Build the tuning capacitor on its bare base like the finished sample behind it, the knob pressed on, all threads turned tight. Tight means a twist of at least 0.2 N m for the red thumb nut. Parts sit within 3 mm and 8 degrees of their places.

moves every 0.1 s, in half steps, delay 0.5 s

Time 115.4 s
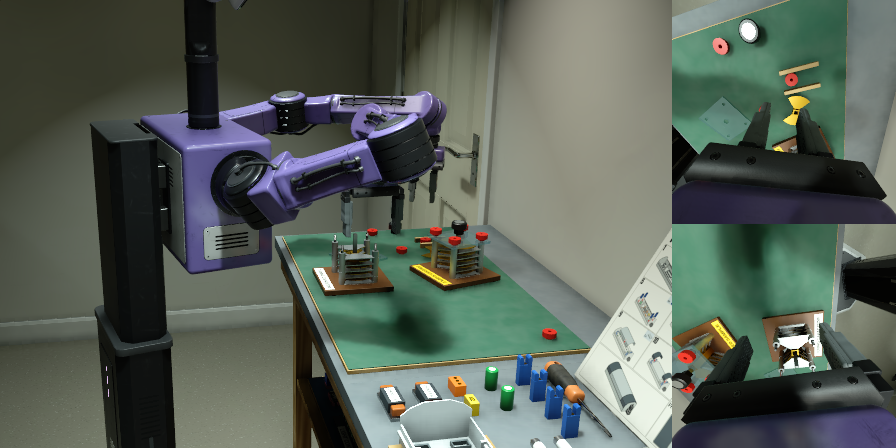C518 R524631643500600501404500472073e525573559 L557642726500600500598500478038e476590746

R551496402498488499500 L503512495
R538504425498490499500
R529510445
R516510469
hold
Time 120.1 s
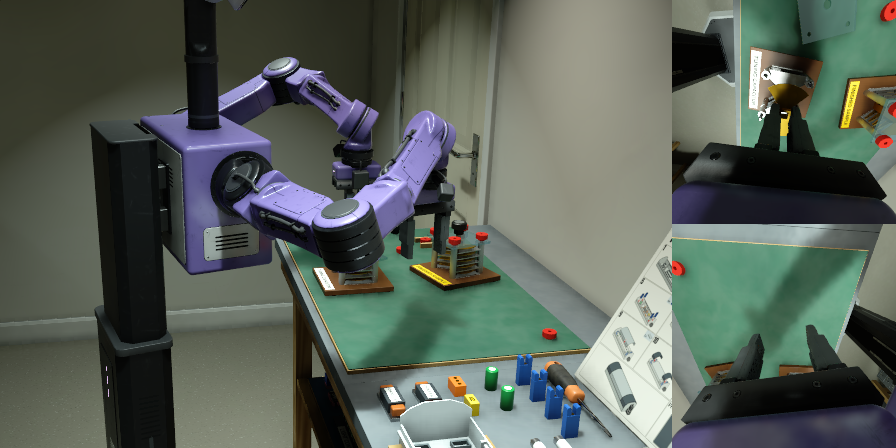C518 R543629607500600500410500457060e506596534 L513634668500600500598500521015e472568740

L500530500
L500544500e511524502
L500550500e513530502
L500546500e511526502
L500528500e506518502
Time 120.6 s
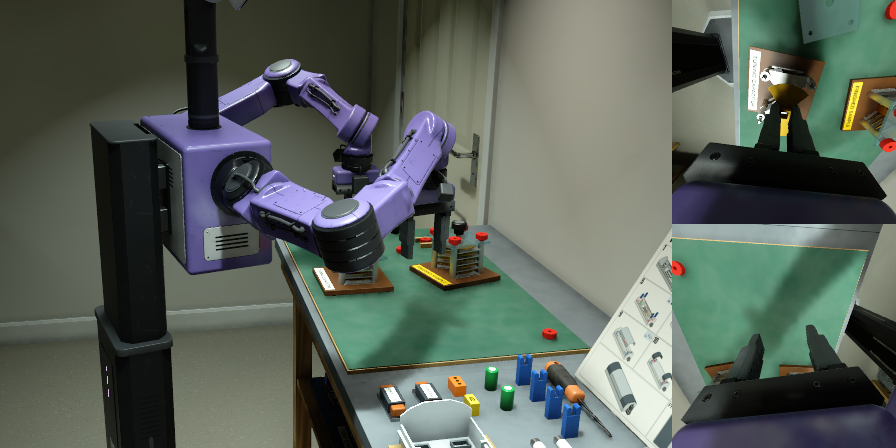C518 R543629607500600500410500457060e506596534 L513637667500600500598500521015e473569740

L500512500
hold
L499500502500500500515
hold
hold
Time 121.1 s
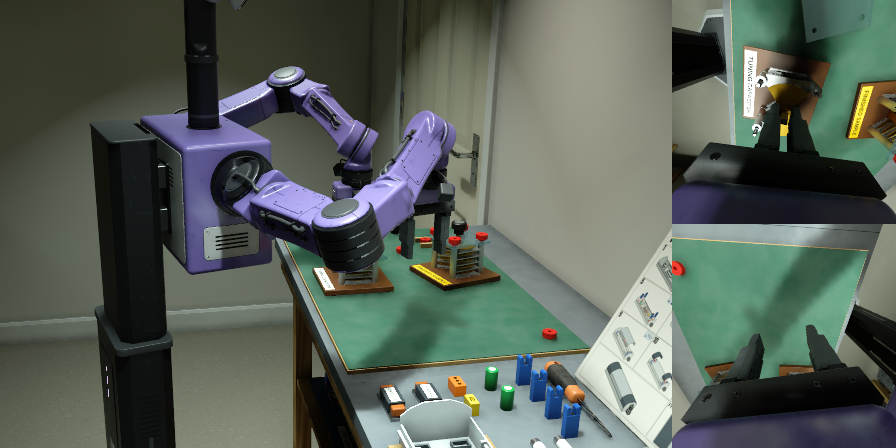C518 R543629607500600500410500457060e506596534 L513646667500600500598500521015e475574740

L500500500
hold
hold
R496486517498498499468 L500478500
R492474538 L500456500
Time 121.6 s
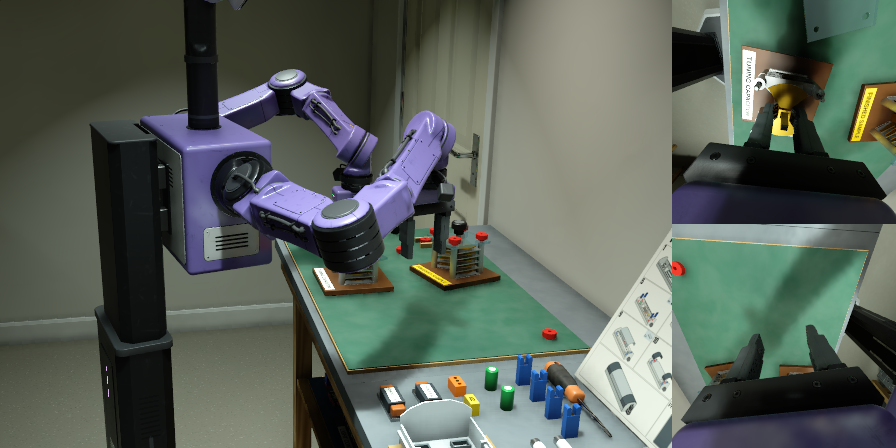C518 R543629607500600500410500457060e506596534 L513647668500600500598500521030e475575740

R487468573498494499500 L499434504500498500500
R480476602500494500500 L497432515500496500500e479466510
R476486626500492500500e569418580 L495452540500490500500e473478530
R474496639502492501500e573422597 L492480567500484500500e464492550
R474502646502490501500e570430612 L489512596500476500500e453504570
R473506648502490501500e563438622 L486530615500468500497e441514581
R472506647503490499500e556448629 L483544626500462500500e435522584
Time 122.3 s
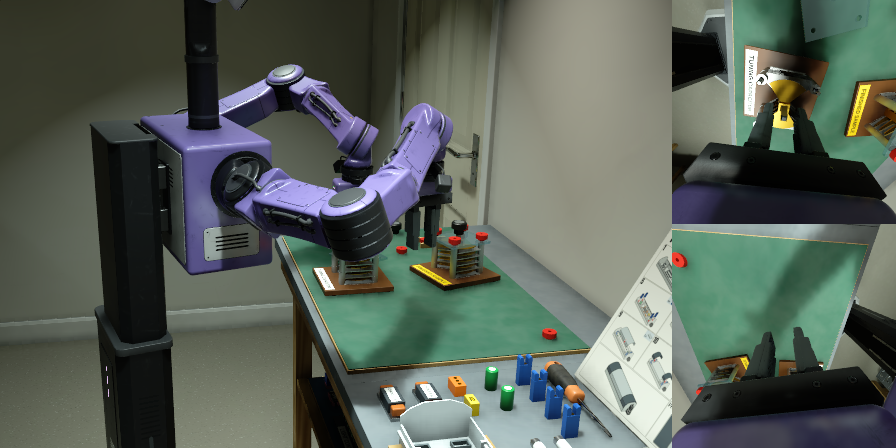C518 R541625614500600499411500455028e513586540 L513640668500600500598500521030e473569740

R472506647503490499500e545458634 L483550630500460500500e430526580
R471510644503490499500e538468638 L483554630502462501500e428530575
R474516644503490499500e528482641 L485556627502468501500e428536568
R474532639503492499500e522496640 L485556620502480501500e432540558
R475548635503492499500e515512635 L487554606e436542549
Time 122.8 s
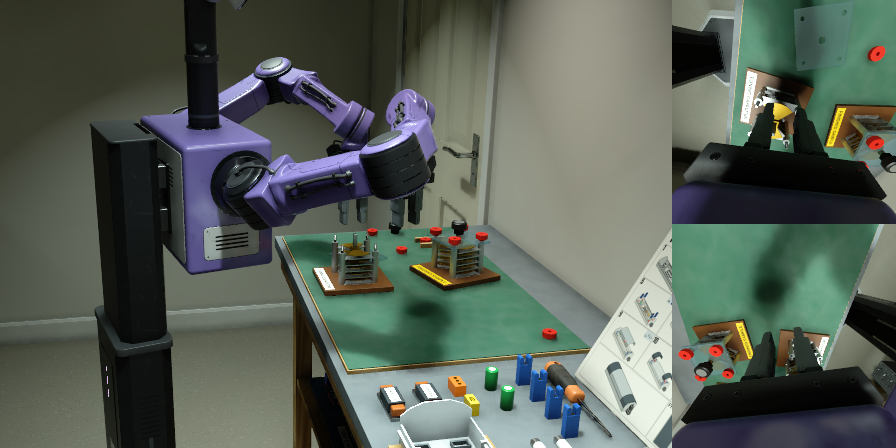C518 R536624644500600499414499449028e527571565 L511638685501600500593499537027e462571755

R478574620e513530621 L489548582
R481594600e511546606 L492538555
R487610570e512556580 L496524528
R492612545e511558555
R497598522e509552533
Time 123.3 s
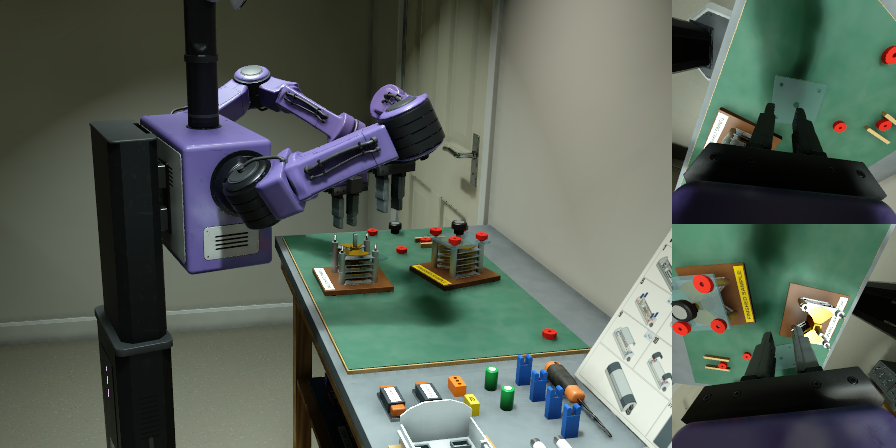C518 R530628676500600499418499443028e534567596 L508650713500600500582500558027e447579770

R499574512 L501500498500498500500
R501544503
hold
hold
hold
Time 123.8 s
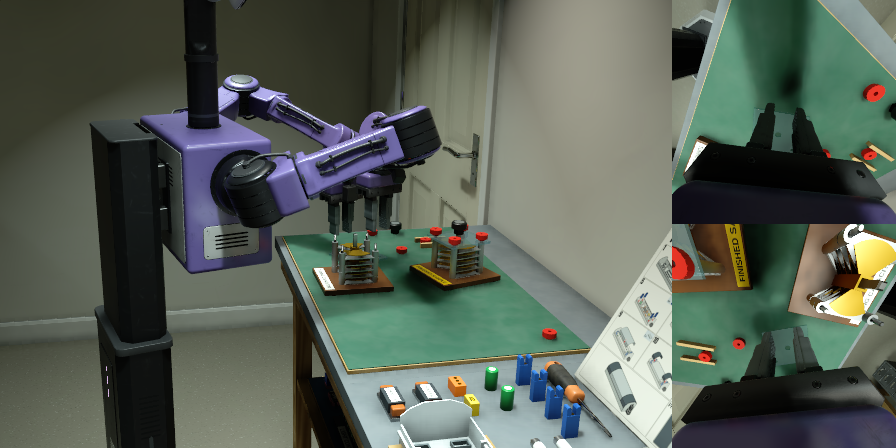C518 R527649694500600499419499442028e536577613 L506657723500600500582500558027e442582773

R503524499 L500522500
R502546501 L502546501
R502560501 L502560501
R501554503e504530508 L502554501500502500500
R498534503e503522507 L502532497
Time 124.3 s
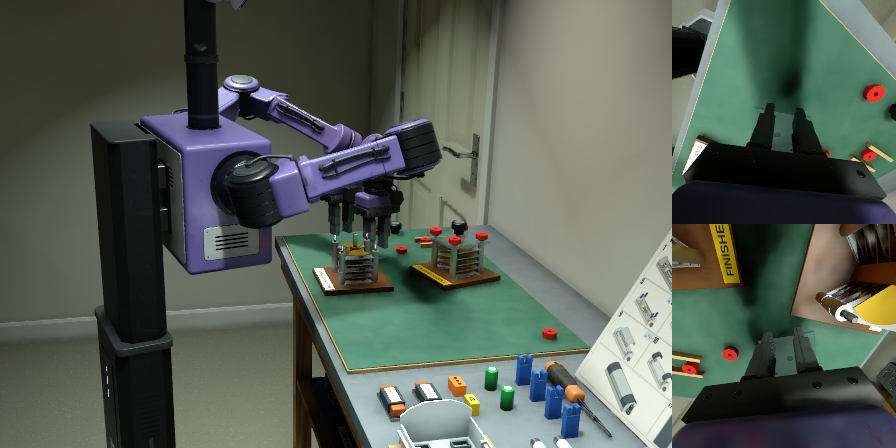C518 R527657694500600500418500442028e536580614 L507657723500600500581500558027e442582773

R495516504500500500500e501514506 L503514492
R496502507 L506502492
R496500507 L504500493
L503500495
R497496505 L503496495
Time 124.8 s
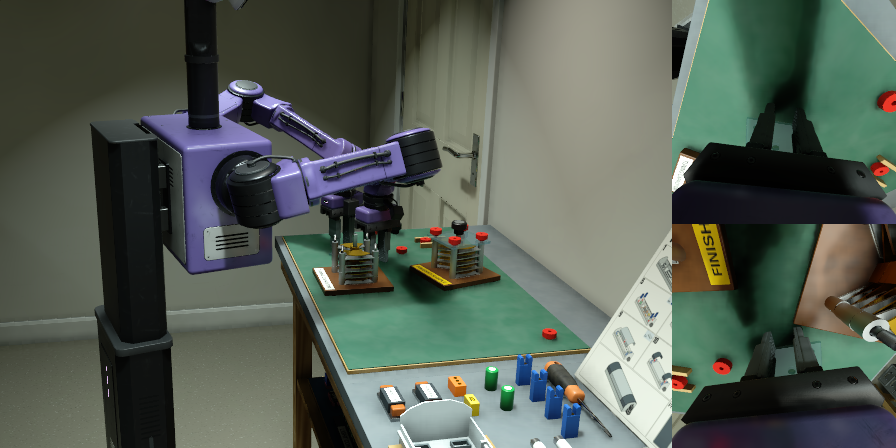C518 R527667695500600500419500442028e537585616 L507667723500600500581500558027e445586773

R495478504 L503480495
R495454504 L503456495
R492426502502504501500e496462488 L503426495498504499500e486472500
R489408495502508501500e493452481 L506406492498508499500e487466498
R486398486502514501500e491444470 L507396483498514499500e492462494
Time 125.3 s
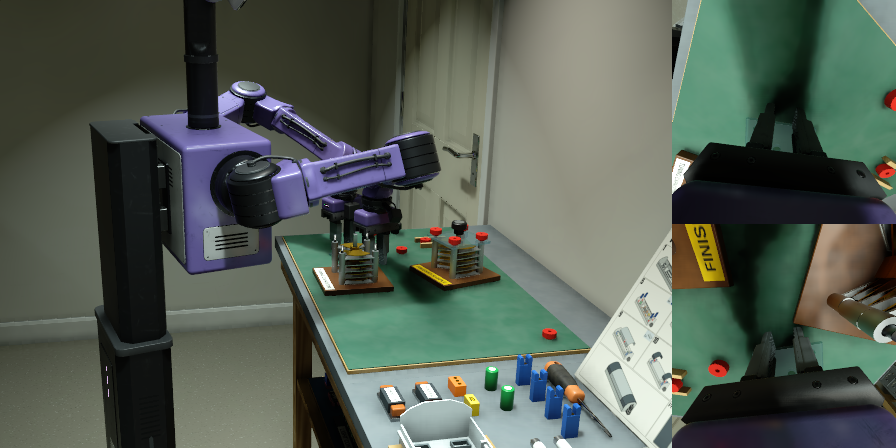C518 R526667696501600499418500442028e537586617 L508667722500600501581500558027e446586772

R486396471502518501500e489438459 L509396472498518499500
R482404452502522504500 L508406455498522499500
R478416435502524504500 L509416436498524499500
R476436417502524504500 L507436418497526501500
R475454404502524501500e489464401 L507452403496526499500
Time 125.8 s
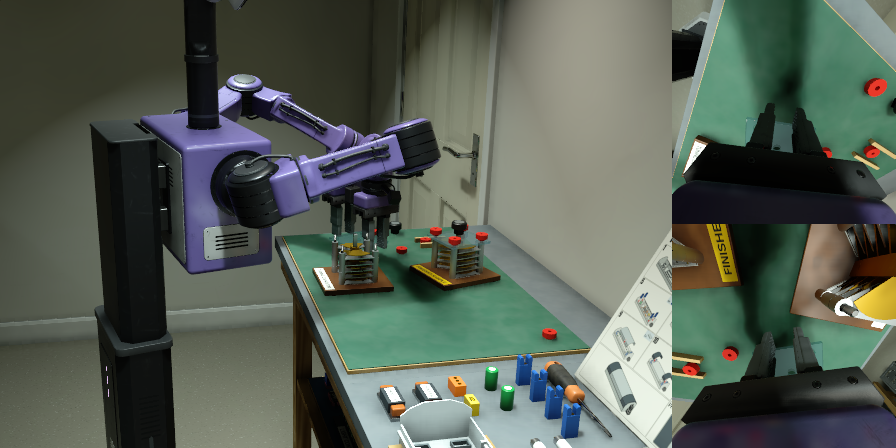C518 R526653694501600499416500446028e536577614 L508653721500600501584500555027e444580772

R473472396501524503500e489480394 L505472395496526499500
R475484394501524503500e487490393 L504484392497526498500
R476494395501522503500e483498392 L503494391497524498500e560492449
R477500401502520501500e481506396 L502498396497520498500e559496448
R480506419502516501500 L501506412496516499500
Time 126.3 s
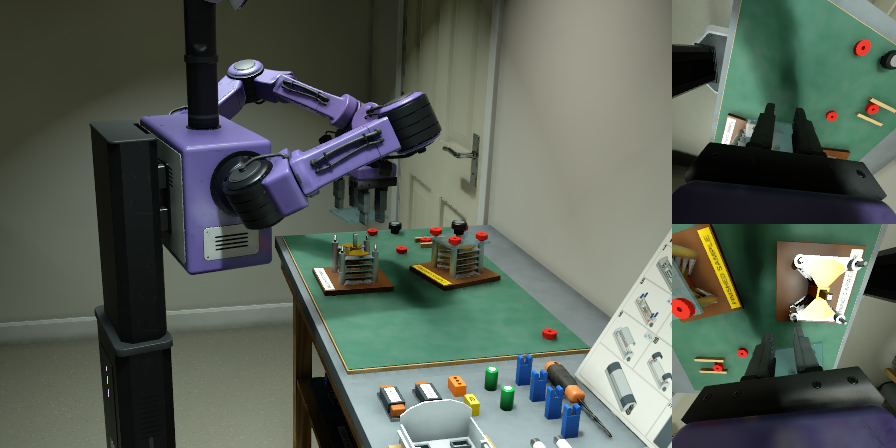C518 R522636679501600499408501461028e533565598 L509636709499600502592500539027e450571765

R484512441502512501500 L501512433496512499500
R489510469 L501510460
hold
L501500491
hold
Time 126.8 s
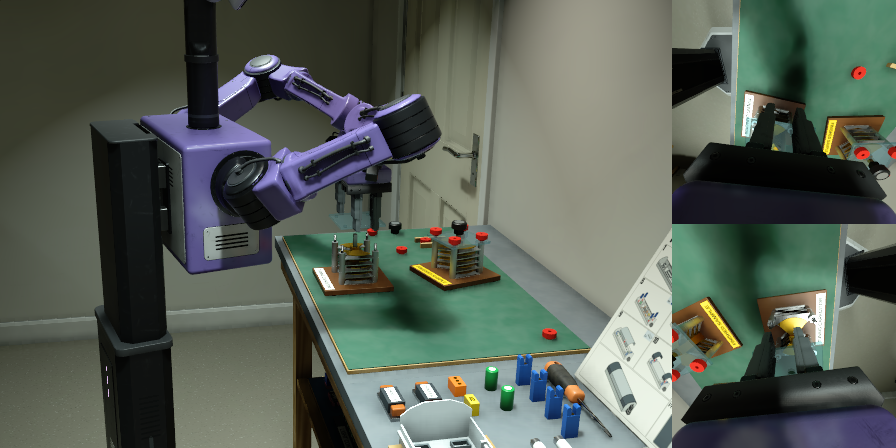C518 R518635657501600499403501477028e529565575 L510635688500600502597500524027e462568754

hold
R496504502503500502500 L501502491498500499500
R496510502 L501508491498502499500
R495518504 L500516493
R497522505502500501500 L500524493
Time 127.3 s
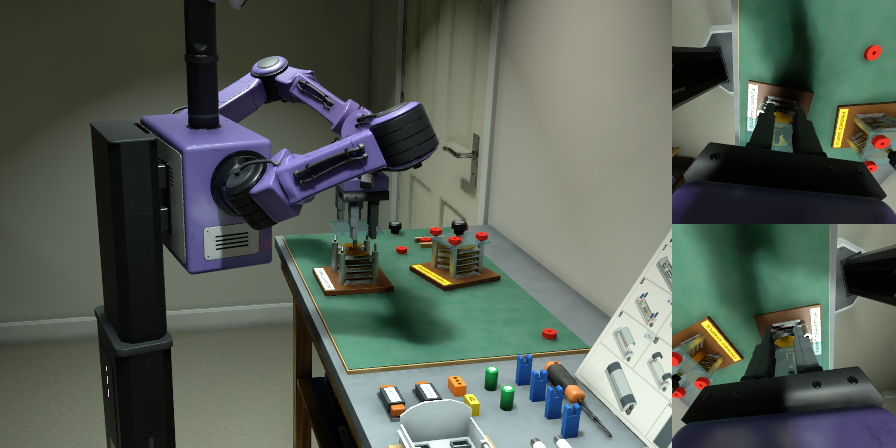C518 R517636652501600499402501480028e528566571 L510636683500600501598500520027e464569752

R497526505 L499526494
R497526505 L500526493
R497524505 L500524493
R497522505 L500524493e507520504
R497520505 L500522493
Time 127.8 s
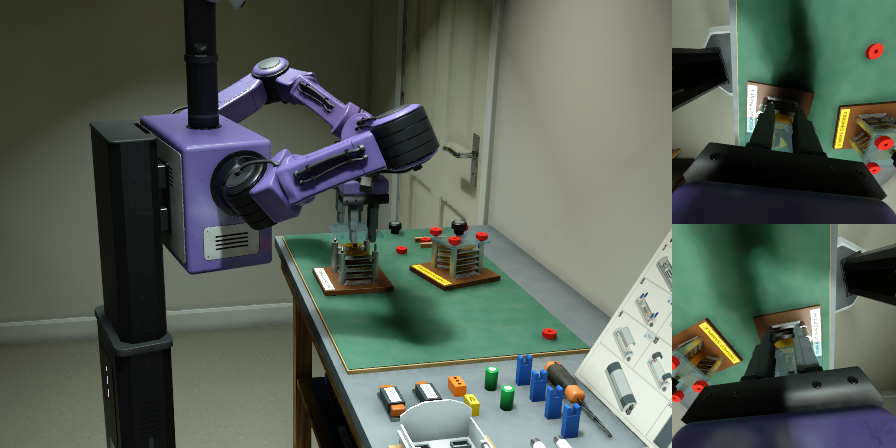C518 R517639652500600499402500480028e529567571 L510639683500600502598500519027e465570752

R497520505 L500518493
L500510493
L500506493
L500502493
hold
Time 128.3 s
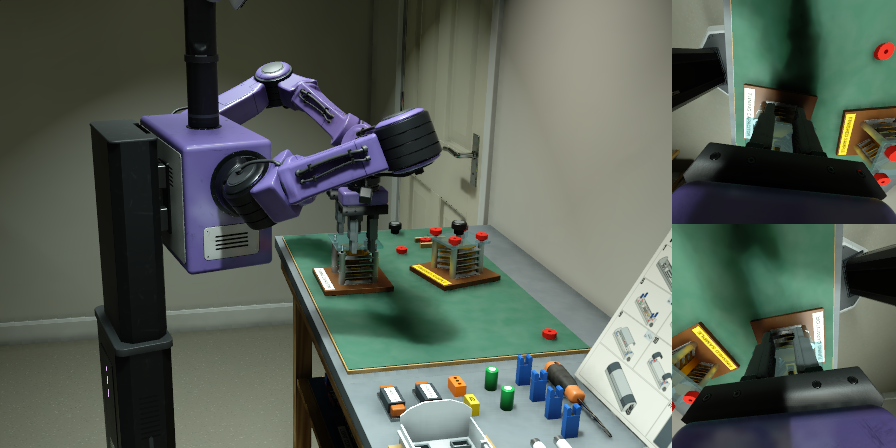C518 R517645652501600499402500480028e530569572 L510645683500600502598500519027e466573752

hold
R499502502 L499500497
R498502499 L499500502
R500502493 L498500506
R501498488 L496498509
R502478489e493502481 L497480508
R502458494e489494483 L498460506
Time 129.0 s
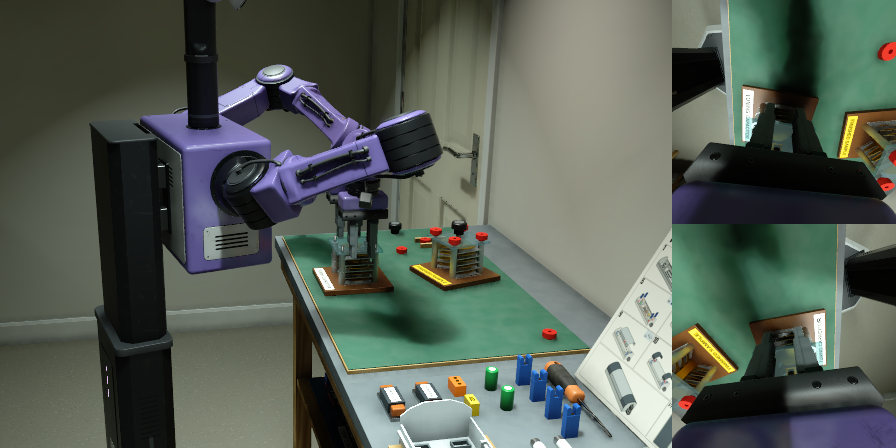C518 R517646652501600499402500480028e530569573 L510646683500600502598500520027e467574752

R513444492500498500500 L508446510
R531446482500494500500 L520448521
R558464467500486500500 L541468539
R584484453500482500500 L561490560e498520513
R605506440499476502500 L579512577
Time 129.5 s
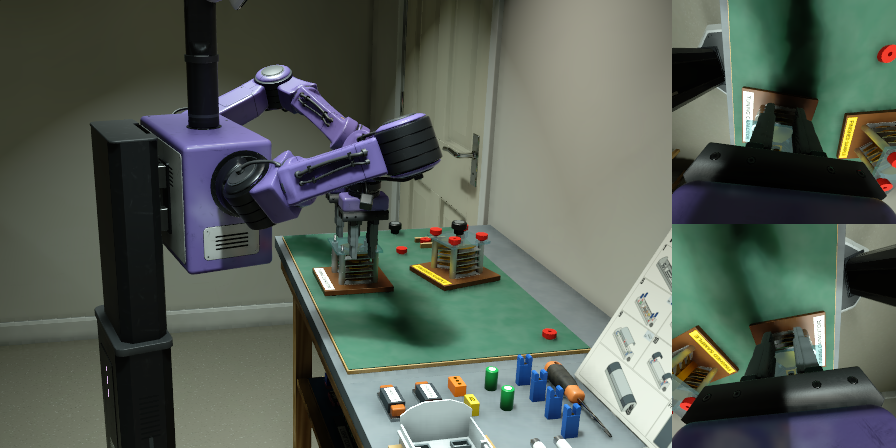C518 R517645650500600500402500480028e529570569 L510645684500600500598500520027e465572753

R615516435499472502514 L589524586500500500515
R618524432498468499500 L593532591e512542508
R619526430499466497500 L592536593e518546502
R619530430498466499500 L592538593e522548496
R620530431498464499500 L593538591e528548487
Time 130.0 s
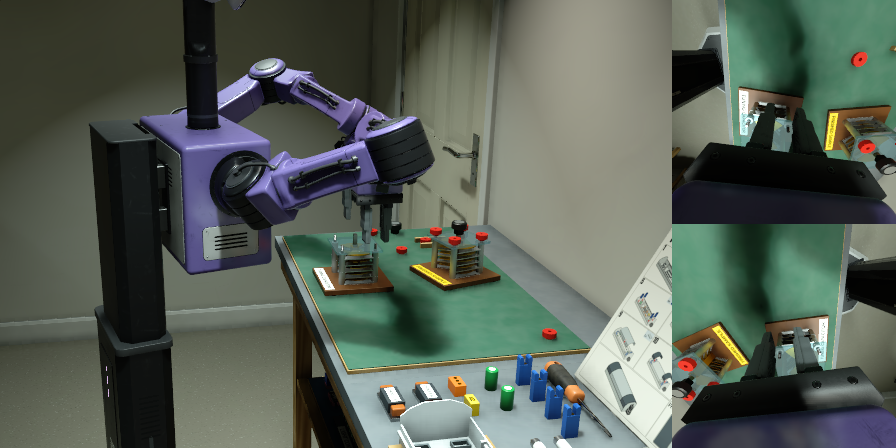C518 R527636644500600500404500472028e525574559 L517637692500600500598500519027e463573756

R620530431498464499500 L593540591
R620530431499464497500 L591542590
R619530430499464497500 L586542584
R619530430499464497500e514520512 L577542573
R620530431499466497500e520518521 L559536556
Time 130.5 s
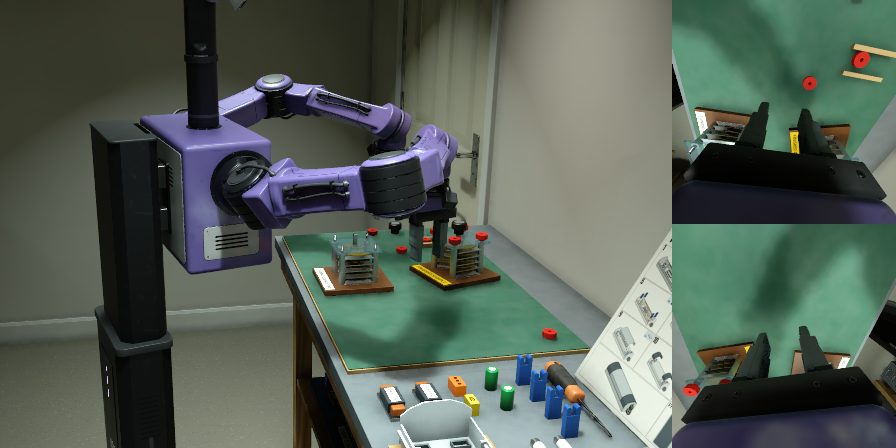C518 R553641629499600500414499450042e523583551 L537644712499600500598501519042e467583755

R619532433499468497500e526516529 L541532539
R612532437499472497500e527514532 L522520522
R597532445499476497500e529514536 L509510508
R577532457499482497500
R553528471499488497500
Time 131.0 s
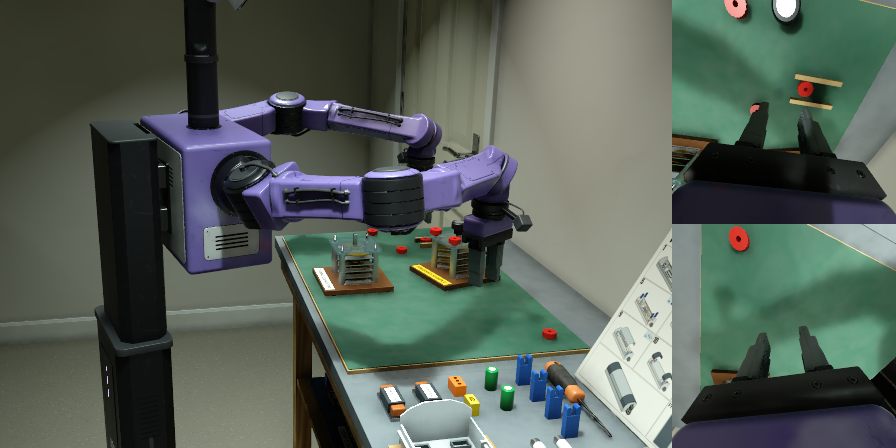C518 R579647614499600500430500428042e524588552 L556653730499600500598501519042e475592747

R532520485
L500500500500498500500
hold
hold
hold
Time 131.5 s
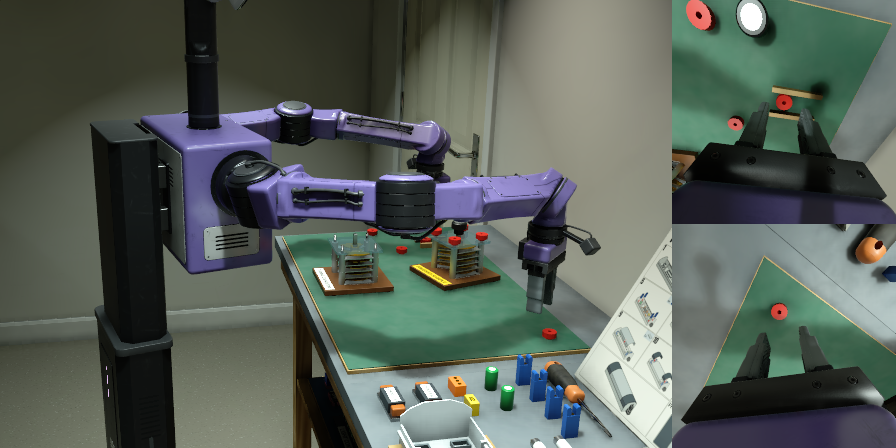C518 R600655602499600500445500417042e530591559 L560656734500600500598500519042e477594745

R500500500 L500522500
L500546500
L498560499
L498554499
Re502500501 L500534500e500522500
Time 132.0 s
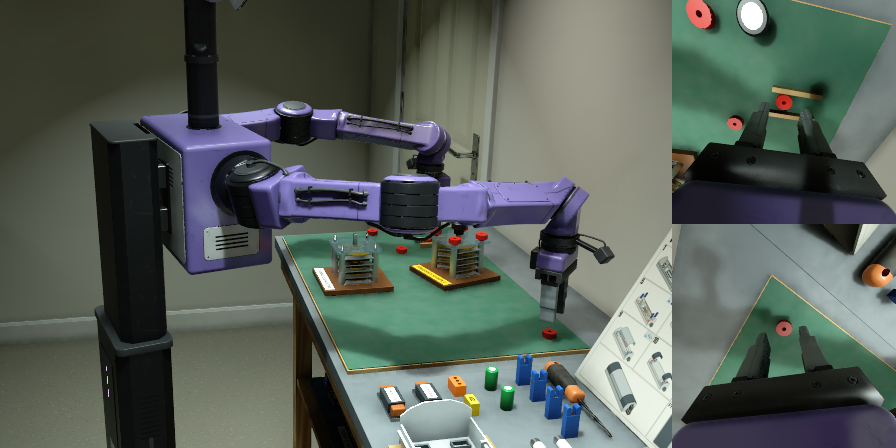C518 R603656600500600500446500416042e530591560 L560656734500600500598500520042e477594745

hold
hold
L499500502500500500471
hold
hold
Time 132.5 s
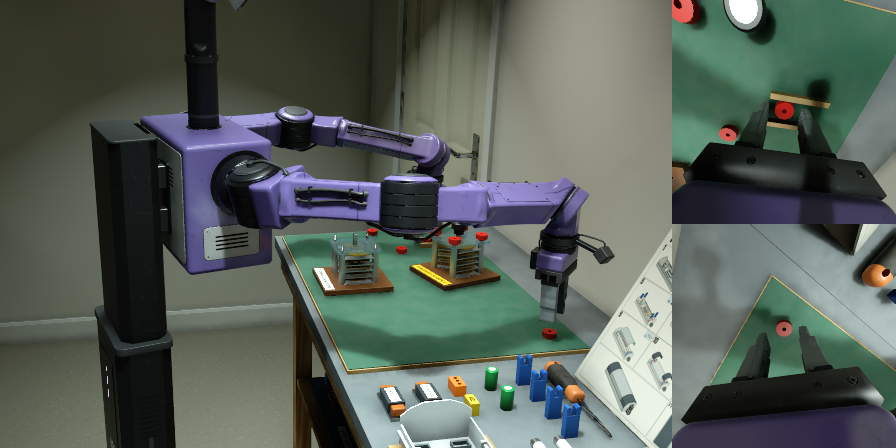C518 R603656600500600500446500416042e530591560 L560666734500600500598500520042e478598744

hold
L500496500
L500476500
L498452496500498500500
L490434486500482500500
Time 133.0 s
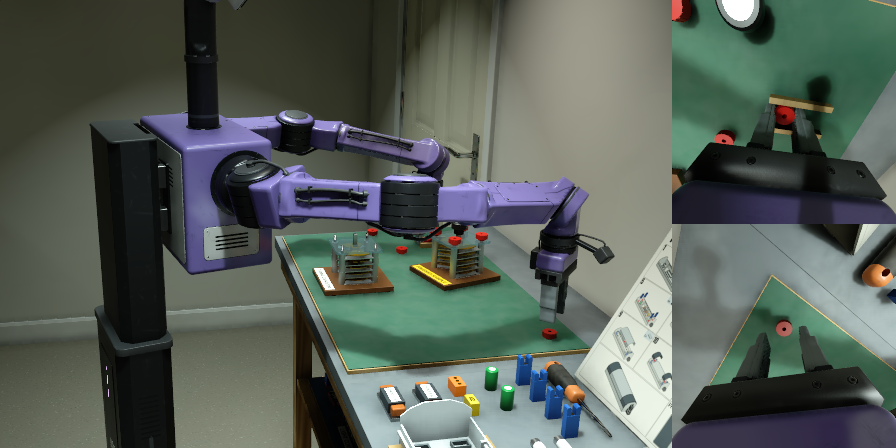C518 R603656600500600500446500416042e530591560 L560667734500600500598500520024e477599744

L478426471500462500500
L462434448500436500500e479446524
L452442432500416500500e476440522
L444456422499404502500e477442516
L444462422499398502500e482438505
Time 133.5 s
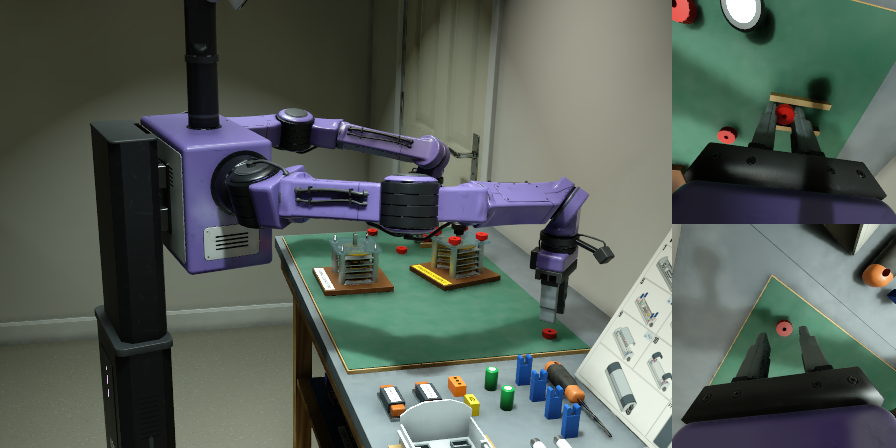C518 R603656600500600500446500416042e530591560 L560662734500600500598500521024e477596745

L443470423499396502500e482436498
L445474425499396502500e485436490
L446476426499396502500e485434483
L448476427497398501500e487434477
L448476427499398502500e486432471
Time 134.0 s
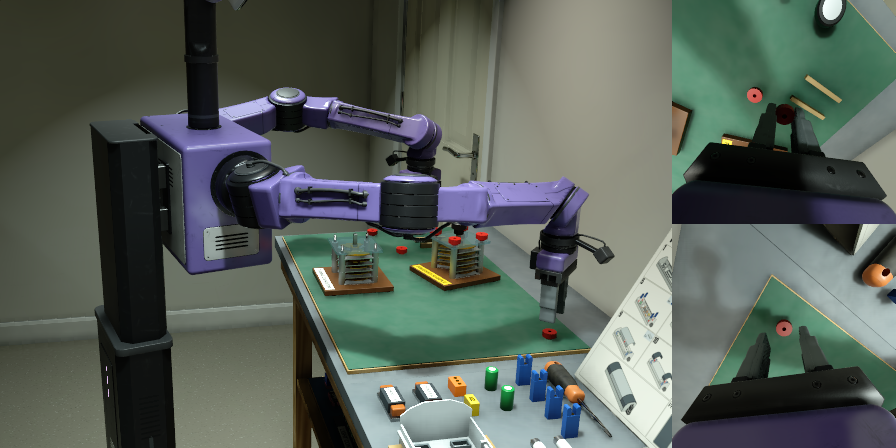C518 R603656600500600500446500416042e530591560 L551649721501600501573499569024e472583750

L446476426499398502500e486432464
L444476422500396500500e484430456
L443476419500398500500e481428449
L442478418500402500500e478430442
L442482421499410502500e480436441
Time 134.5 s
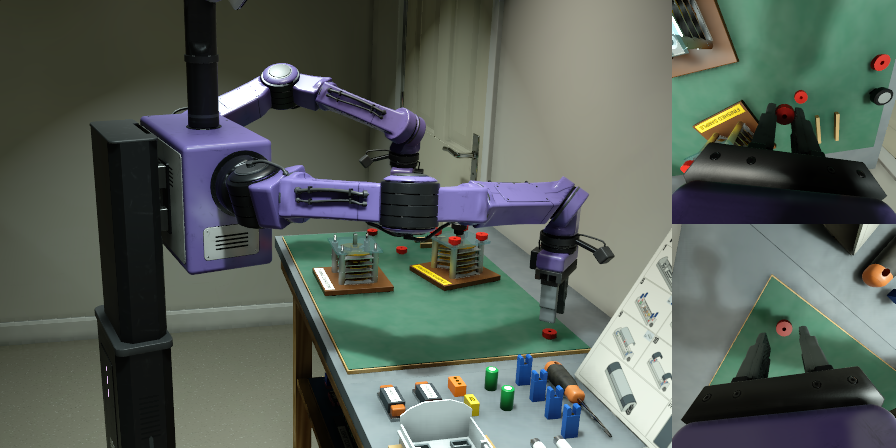C518 R603656600500600500446500416042e530591560 L539643705500600500503500600024e469568746

L451490433499428502500e482450447
L462498448500446500500e487466458
L477502470498470499500e492482476
hold
L498500496
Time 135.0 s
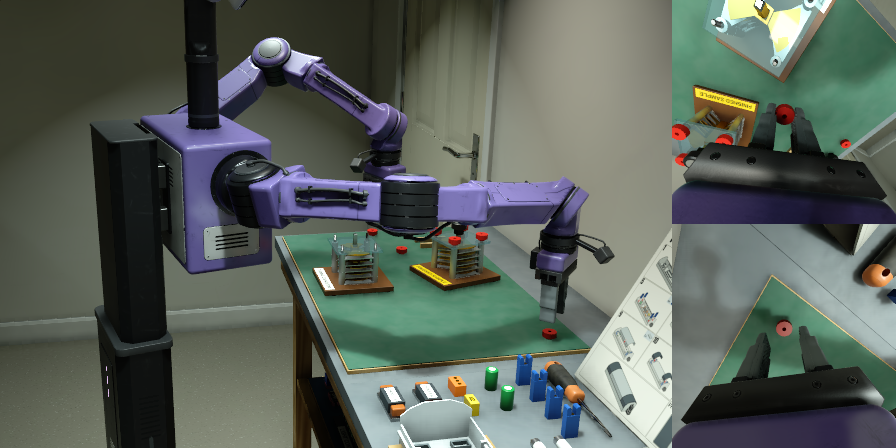C518 R603656600500600500446500416042e530591560 L527638688500600501433500574024e465553734

hold
L500500500500500500500
L500502500
L500504500
L500510500
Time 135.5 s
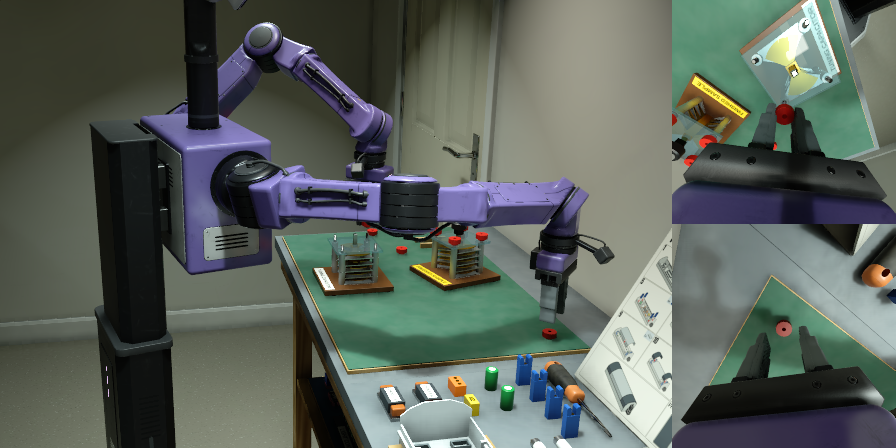C518 R603656600500600500446500416042e530591560 L521638679500600500413500550024e463548729

L500518500
L499524502
L499524502
L499522502
L500514500
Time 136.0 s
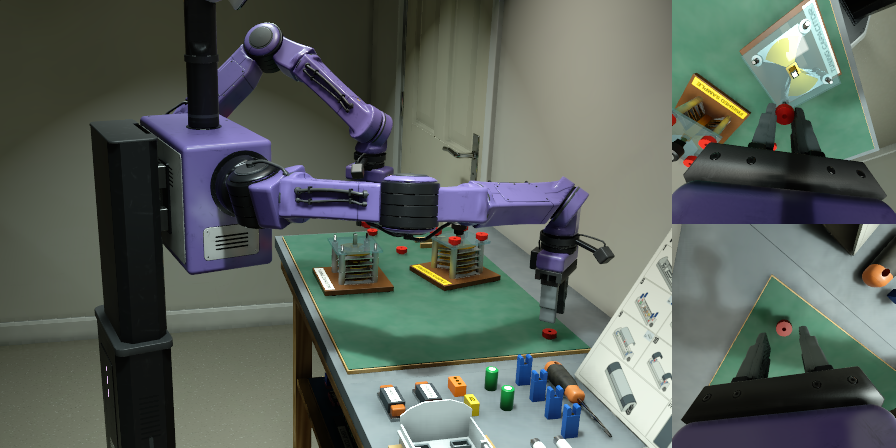C518 R603656600500600500446500416042e530591560 L521639679500600500413500550024e463548729

hold
hold
L501502498500538500500e509518518
L501502498500574500500
L501502498500602500500e518542541
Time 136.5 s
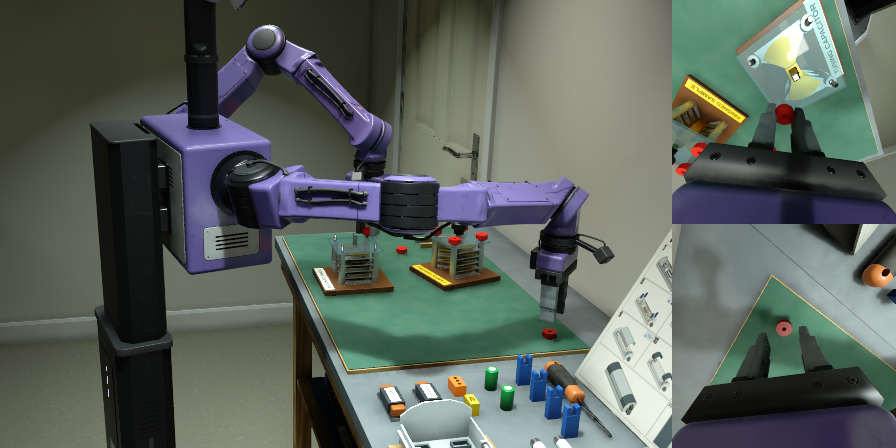C518 R603656600500600500446500416042e530591560 L521643679500600500414500550024e465549728

L502502497500608500500
L502502497500610500500e519548539
L502502497500612500500
L501502496500612500500e517550533
L501502496500612500500
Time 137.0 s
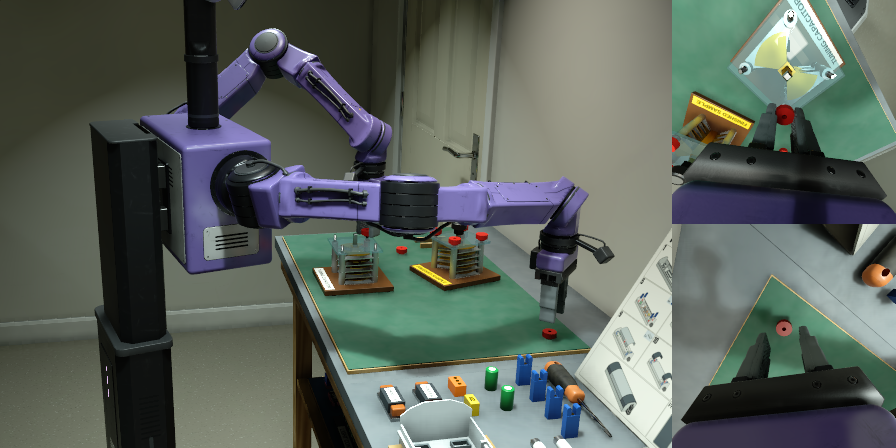C518 R603656600501600500446500416042e530591560 L521643679500600500435500576024e466553732

L499502497500610500500e516552527
L499502497500610500500
L498502496500610500500e513550523
L498502496500612500500
L497502498500612500500e511550519
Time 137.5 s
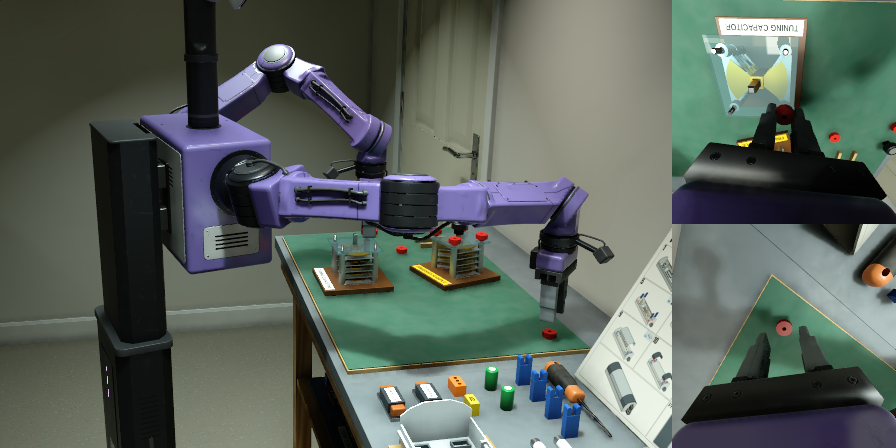C518 R603656600501600500446500416042e530591560 L521643678500600500513500599023e470563739

L497502498500612500500
L497502498500610500500e509550516
L497502498500610500500
L497502498500612500500e508554513
L497502501500612500500
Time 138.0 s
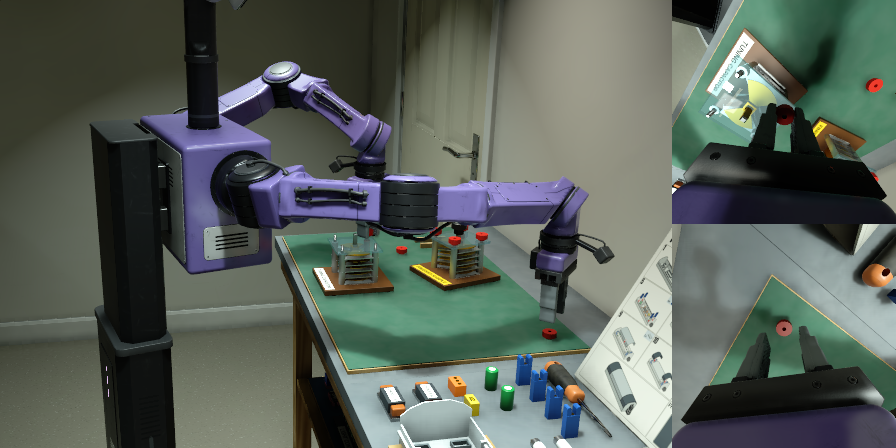C518 R603656600500600500446500416042e530591560 L521643678500600500582499557023e472573744

L497502501500612500500e506550509
L497502501500610500500
L497502501500610500500e504548505
L497502501500610500500
L499502502500612500500e505552503
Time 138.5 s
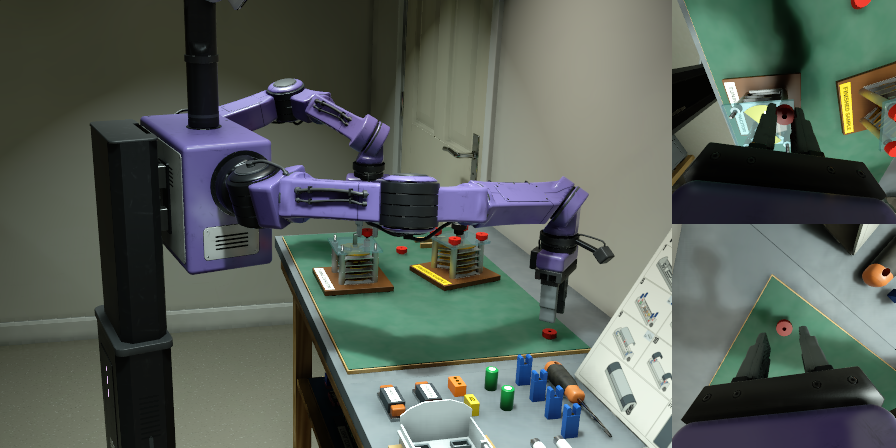C518 R603656601501600500446500416042e530591560 L520643678501600500597500478023e474583747

Re502496501 L499502502500612500500
L499502502500612500500
L499502502500610500500e501546498
L501502503500610500500e501548496
L501502503500610500500
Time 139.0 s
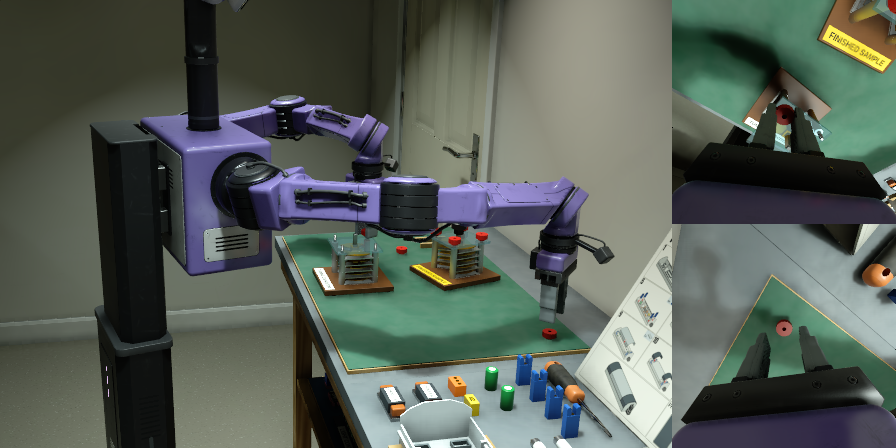C518 R603656600500600500446500416042e530591560 L520643678500600500549500413023e474593749

L501502503500612500500e501550491
L501502503500612500500
L502502501500610500500e502550487
L502500501500604500500
L502500501500574500500
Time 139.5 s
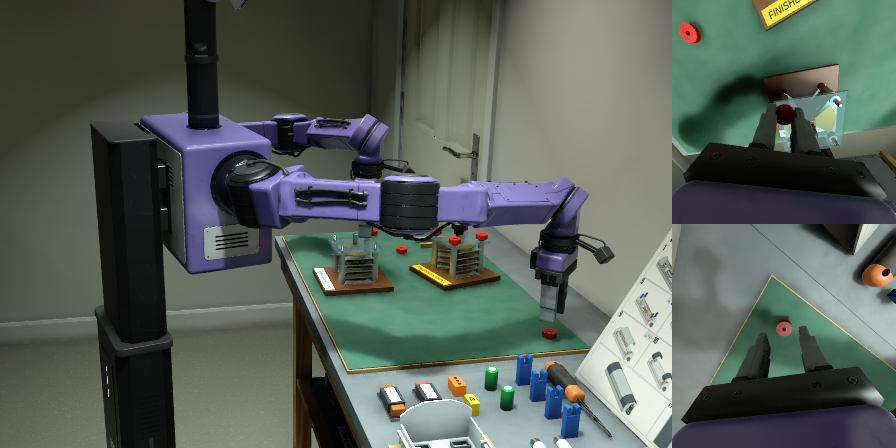C518 R603656600500600500446500416042e530590560 L520643678500600500468500405023e475603748

hold
hold
hold
hold
L500500500500500500513
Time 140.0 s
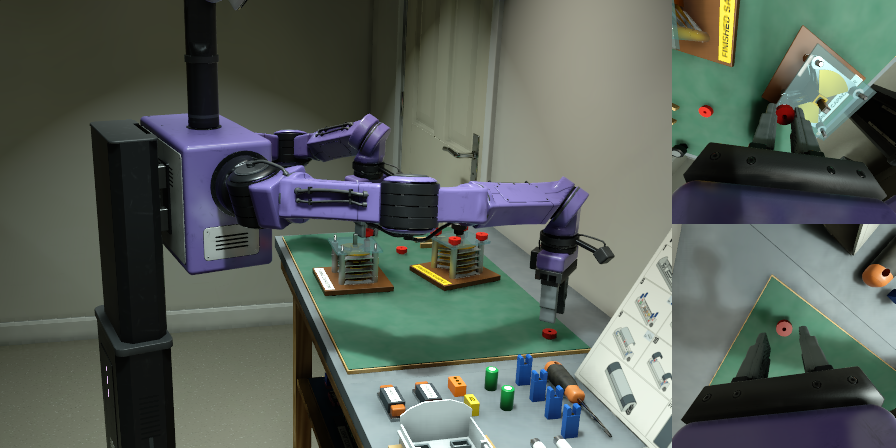C518 R603656600500600500446500416042e530591560 L520643679500600500411500455023e475612746

hold
hold
hold
L500500500500474500500
L499500497500430500500e500476507
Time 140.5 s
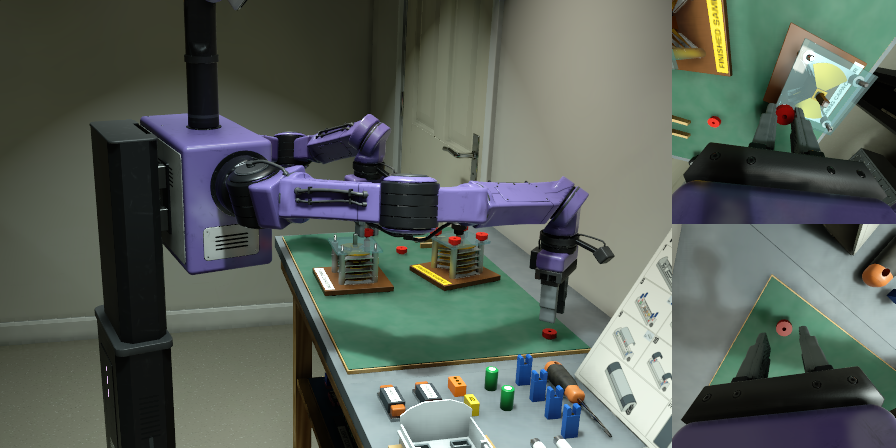C518 R603656600500600500446500416042e530591560 L520643679500600500409500459025e475612746

L501500498500388500500
L501500496500368500500e502454508
L502500497500362500500
L499500497500362500500e499444509
L500498500500360500500e497444508
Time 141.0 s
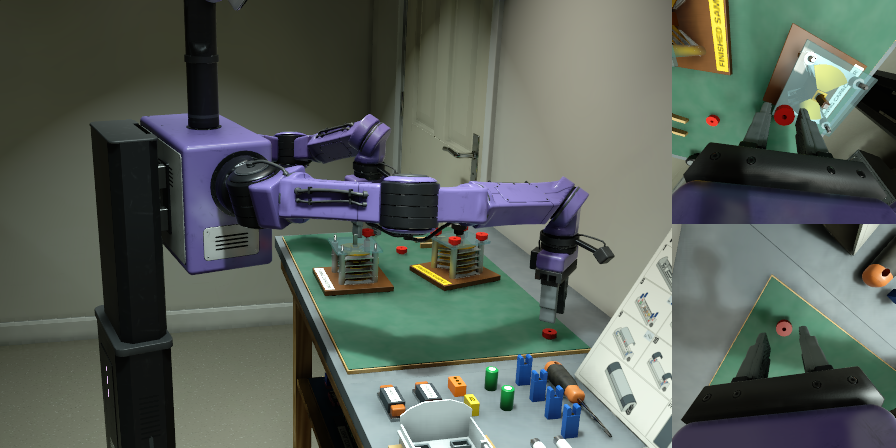C518 R603656600500600500446500416042e530591560 L520644679500600500416500446036e475611746

L500498500500360500500
L500498500500360500500e495446504
L500500500500362500500
L500500500500362500500e494446498
R500498500 L500500500500362500500
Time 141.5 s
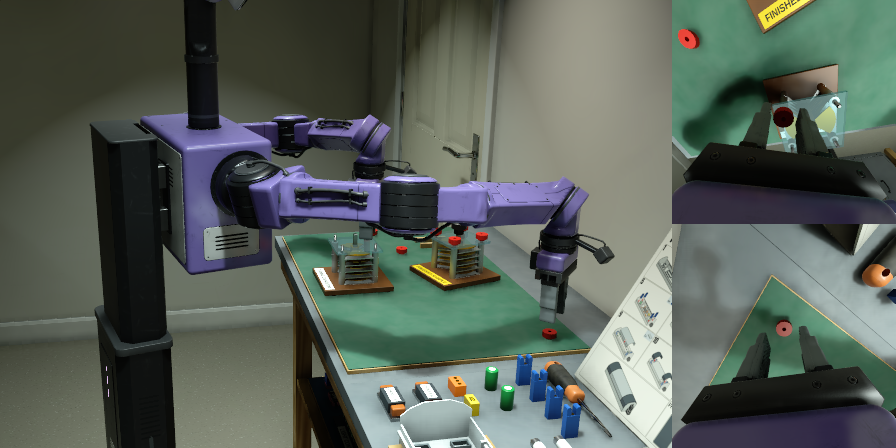C518 R603657600500600500446500416042e530591560 L520644678500600500502500400036e475599748

L499500502500360500500e493444493
L499500502500360500500
L498498499500362500500e492446487
L500498500500362500500
L500498500500362500500e491446482
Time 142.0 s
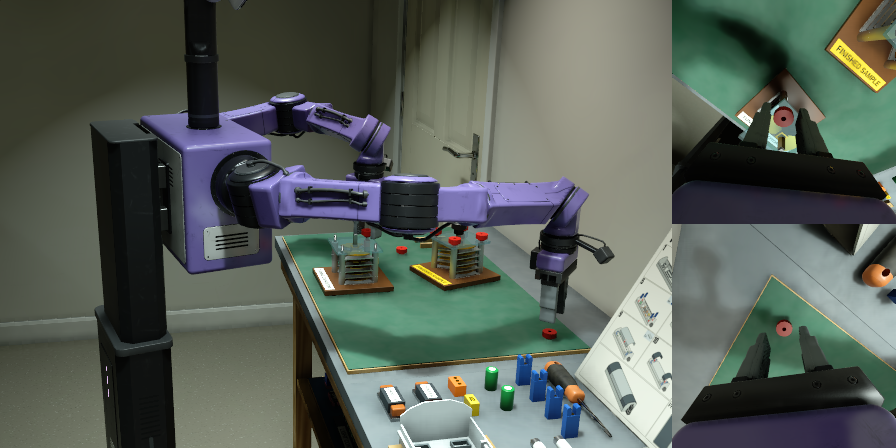C518 R603656600500600500446500416042e530591560 L520644678500600500588500453036e474586748

L500500500500360500500
L500500500500360500500e488444475
L500500500500360500500
L500498500499362502500e485446468
L500498500500362500500
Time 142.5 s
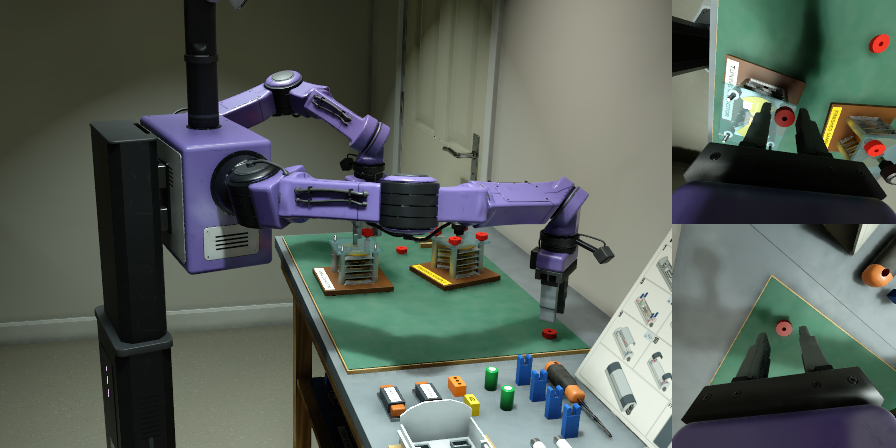C518 R603656600500600500446500416042e530591560 L520644678500600500584500554036e472573745

L499498502500362500500e482448462
L497500501500360500500
L498500499500360500500e482452455
L500500500500362500500
L500500500500388500500
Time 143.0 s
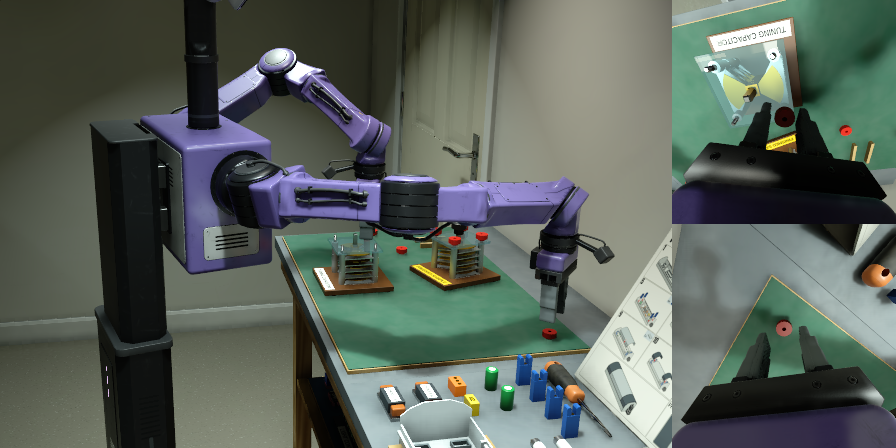C518 R603656600500600500446500416042e530591560 L520644678500600500494500600036e469561738

L500500500500432500500
L500500500500472500477
hold
hold
hold
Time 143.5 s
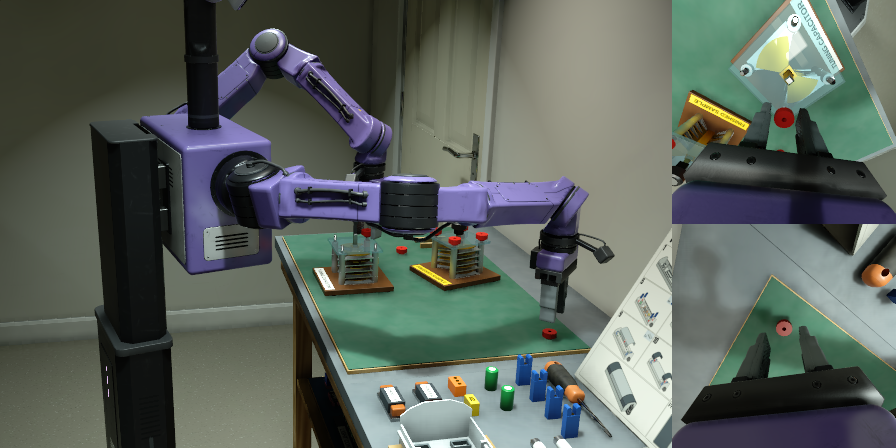C518 R603656600500600500446500416042e530591560 L520644678499600500412499547036e465549727

L499500502498526499500e504512519
L499500502498572499500
L499500502500612500500e518542553
L500500500500634500500
L500500500498638499500e521556555
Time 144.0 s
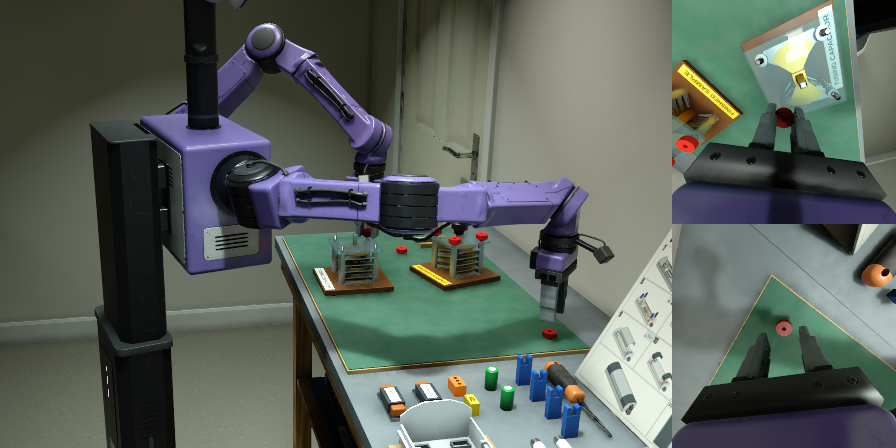C518 R603656600501600500446500416042e530591560 L520644678499600500406499535023e464548725

L500500500498640499500
L500500500500638500500e518560545
L500500500500638500500
L501500498499638502500e516564537
L501500498499640502500
